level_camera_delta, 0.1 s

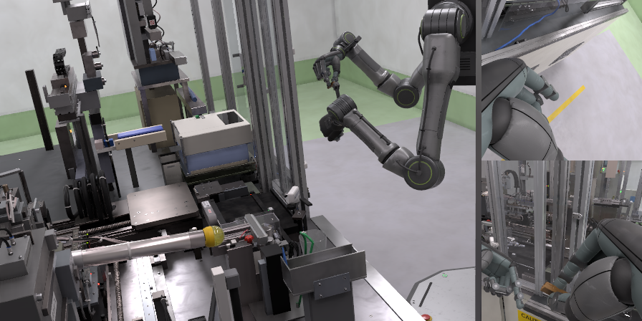R 281 506 2183, -4 75 -66, -86 -37 -36, 0, tips 18 45 148, 19 66 149, 8 54 75, -12 51 67, -26 50 61. L 293 621 2009, 58 37 73, 80 -43 -42, 78, tips 18 9 148, 18 -120 149, 7 -52 88, -12 -48 78, -25 -47 71. Camera 760, -5 33 94, 99 13 0

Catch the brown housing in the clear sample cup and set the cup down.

R500500500500500500500t501515495i502486495m500500500r500500500l500500500 L492527437498478505499t500500500i500500501m500500500r500500500l500500499
